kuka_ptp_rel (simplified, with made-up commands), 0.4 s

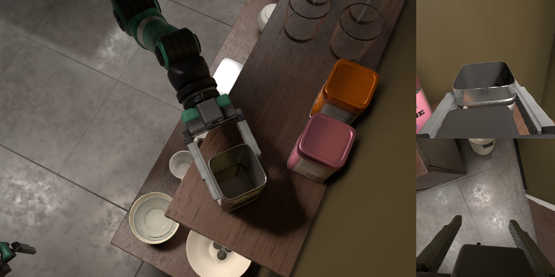R joints 28 50 5 0 -55 -28, 375 -402 982, 0 0 -100, 0 -100 0, 80. L joints -9 35 96 7 -50 -6, 628 78 1428, 96 -25 -14, -25 -97 -1, 73. Torso joints 562. Base. Camera 713 -55 2076, -25 20 -95, 63 78 0

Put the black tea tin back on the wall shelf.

R: PTP_REL {A1 0.00, A2 0.02, A3 -0.05, A4 0.00, A5 0.03, A6 0.00}
L: PTP_REL {A1 0.11, A2 -0.35, A3 -0.19, A4 0.31, A5 0.46, A6 0.12}
L: GRIP(80.0)
